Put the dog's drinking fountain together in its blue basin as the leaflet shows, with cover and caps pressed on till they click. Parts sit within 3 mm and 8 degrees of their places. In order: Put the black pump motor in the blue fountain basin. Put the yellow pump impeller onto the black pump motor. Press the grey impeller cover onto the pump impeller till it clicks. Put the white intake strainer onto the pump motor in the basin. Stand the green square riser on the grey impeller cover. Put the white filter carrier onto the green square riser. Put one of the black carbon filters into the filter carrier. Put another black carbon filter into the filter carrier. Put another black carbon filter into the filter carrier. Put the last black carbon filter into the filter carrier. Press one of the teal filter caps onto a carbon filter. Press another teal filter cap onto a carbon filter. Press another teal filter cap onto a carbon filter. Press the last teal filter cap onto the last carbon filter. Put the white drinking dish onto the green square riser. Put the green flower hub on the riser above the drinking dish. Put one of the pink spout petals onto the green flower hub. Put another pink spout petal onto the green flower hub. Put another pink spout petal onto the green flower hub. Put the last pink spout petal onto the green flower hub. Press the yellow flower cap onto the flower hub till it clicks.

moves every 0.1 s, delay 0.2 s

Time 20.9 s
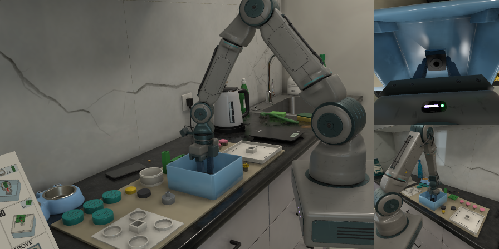C515 R505623529498600499559502581043e552489517

hold
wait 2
R500490500
R501478501
R504465503
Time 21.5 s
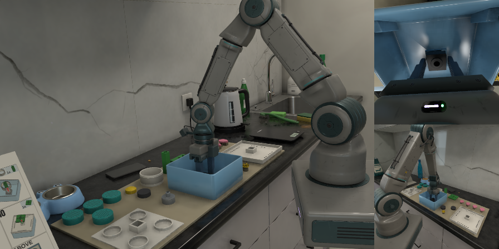C515 R505623529498600499559502581053e552489517

R508460506500500500496
R519463512
R530472520500500499495
R538484526
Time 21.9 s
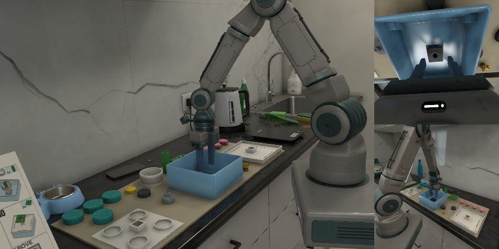C515 R507610530498600499559502581052e561483513

R541494527500500499496
R542499527
R541501528
R538507526e515500510
